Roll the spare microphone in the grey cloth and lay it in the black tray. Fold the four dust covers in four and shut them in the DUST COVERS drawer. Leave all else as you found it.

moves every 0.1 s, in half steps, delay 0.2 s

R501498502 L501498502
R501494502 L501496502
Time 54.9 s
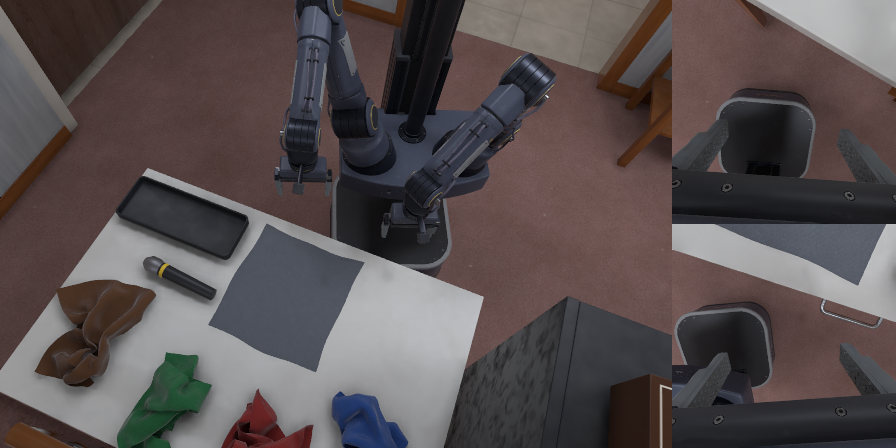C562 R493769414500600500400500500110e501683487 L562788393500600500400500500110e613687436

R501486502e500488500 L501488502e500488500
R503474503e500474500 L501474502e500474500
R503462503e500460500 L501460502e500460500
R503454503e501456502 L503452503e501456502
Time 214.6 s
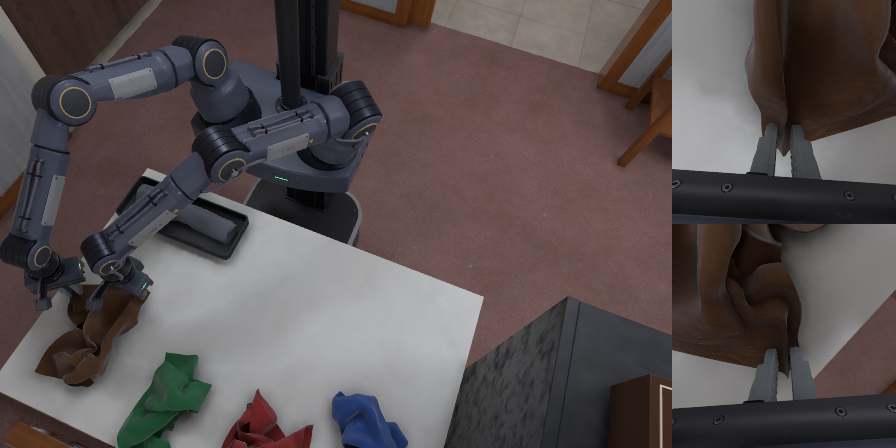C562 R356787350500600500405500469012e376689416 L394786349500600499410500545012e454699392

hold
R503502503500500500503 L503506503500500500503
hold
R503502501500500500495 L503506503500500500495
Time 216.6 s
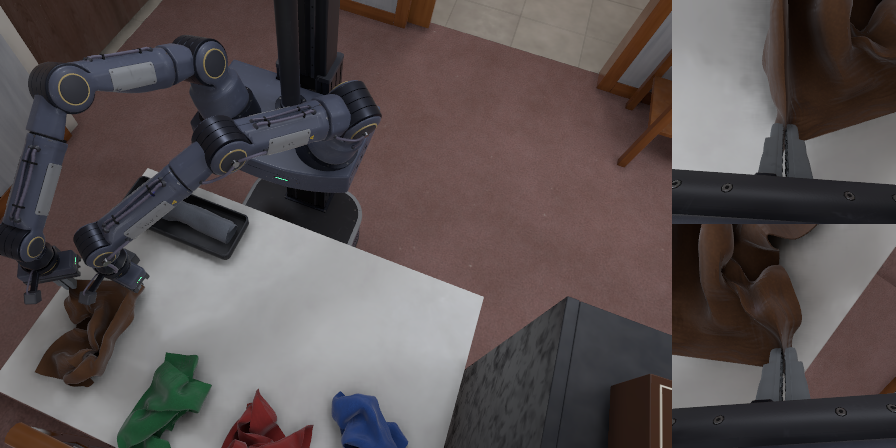C562 R357774351500600499402500481003e377680419 L394774350500600499410500544002e456691393

R514436514500518500500 L512436504502498499500
R515436518500518500500 L513434506500496500500
R520434518502518499500 L516434509500494500500
R521434522502518499500 L520436512
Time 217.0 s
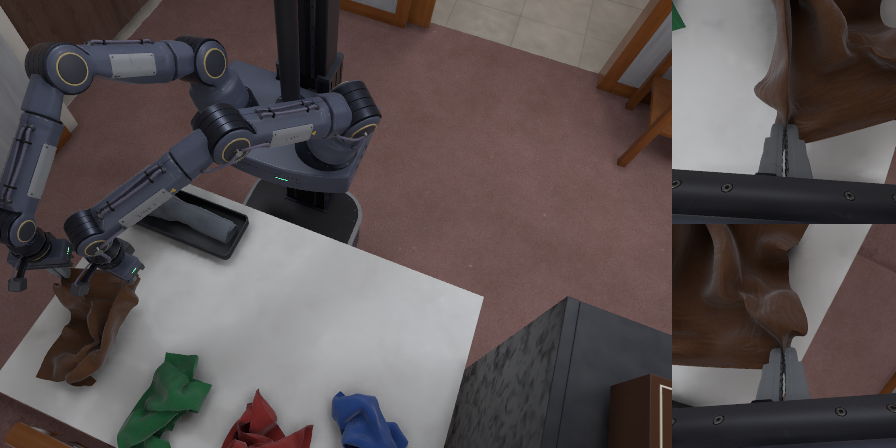C562 R359761353500600499400500494003e379672424 L396761350500600500410500543002e458683395

R525432525500518500500 L522434513500496500500
R528432528500518500500 L526432516500496500500
R530434527500518500500 L528432517500496500500
R530432527500518500500 L529432514500496500500e521456520
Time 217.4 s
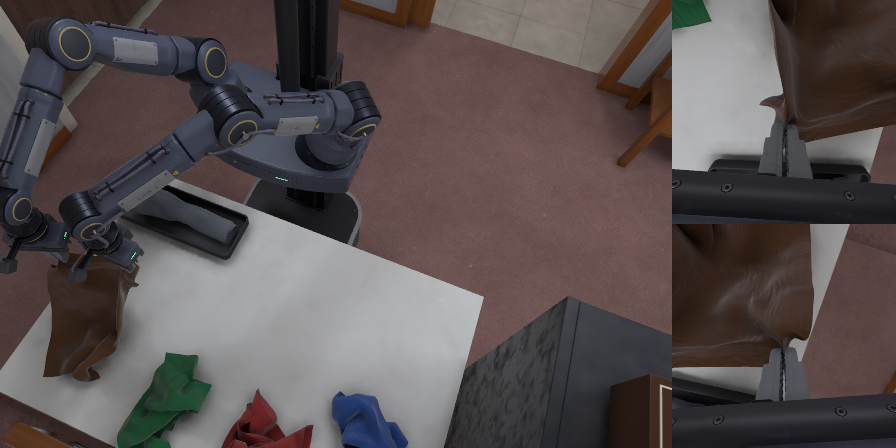C562 R363748358500600499400500506003e383663430 L400748352500600500409500540002e463673398

R530432527500518500500 L531434514500496500500
R532432526502518499500 L532434515500496500500
R536432525502518499500 L533432513502496499500
R538430521500514500500 L536430510
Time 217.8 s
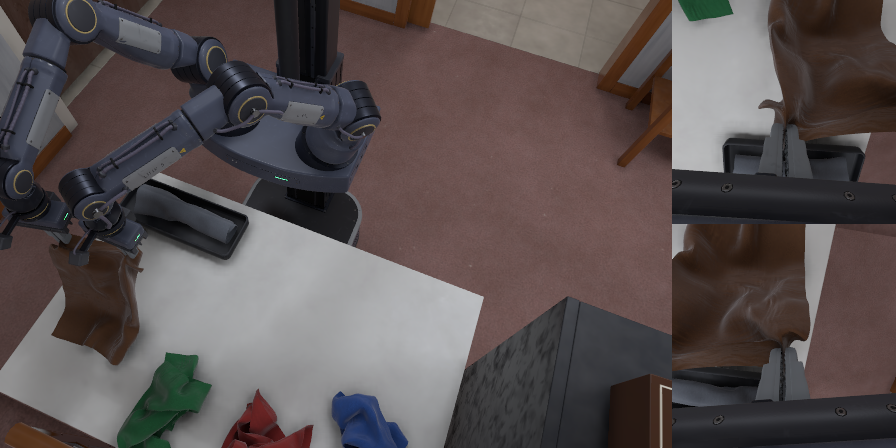C562 R369734363500600499402500519003e387654437 L406735355500600499407500538002e468663402

R540428519500510500500 L540428508
R548420518500508500500 L548420507
R555416515500508500500 L553416505
R563416512500508500500 L558418501
